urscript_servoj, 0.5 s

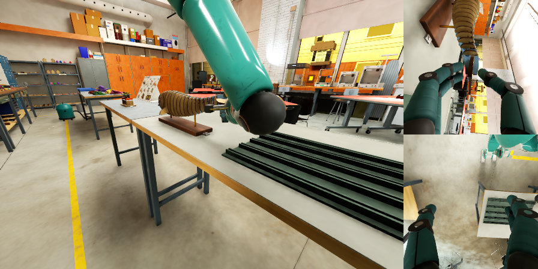R joints 19 146 20 88 -31 110 111, 292 -328 1333, 0 0 -100, 0 100 0, 126, tips 0 -75 146, 12 74 147, -12 74 147. L joints 113 39 -134 101 -142 102 151, 590 321 996, 68 73 -6, 3 5 100, 26, tips 0 22 145, 12 -21 147, -12 -21 147. Torso joints 471. Base. Head 41 20. Camera 178 62 1063, 71 62 -34, 66 -75 0
servoj([0.3384, 2.5560, 0.3409, 1.5282, -0.5343, 1.9132, 1.9432]) # right
rq_move(0) # right
set_thumb([0.000, -0.075, 0.146]) # right
set_index([0.012, 0.074, 0.147]) # right
set_middle([-0.012, 0.074, 0.147]) # right
servoj([1.9669, 0.6766, -2.3396, 1.7685, -2.4796, 1.7847, 2.6331]) # left
rq_move(203) # left
set_thumb([0.000, 0.022, 0.145]) # left
set_index([0.012, -0.021, 0.147]) # left
set_middle([-0.012, -0.021, 0.147]) # left
set_torso([0.471])
set_base([0.000, 0.000, 0.0000])
set_head([0.7193, 0.3492])

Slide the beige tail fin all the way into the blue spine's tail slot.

servoj([0.3351, 2.5557, 0.3405, 1.5298, -0.5345, 1.9109, 1.9422]) # right
servoj([1.9679, 0.5527, -2.2267, 1.8389, -2.3599, 1.9663, 2.6737]) # left
set_base([0.000, 0.000, -0.0001])
set_head([0.7181, 0.3494])
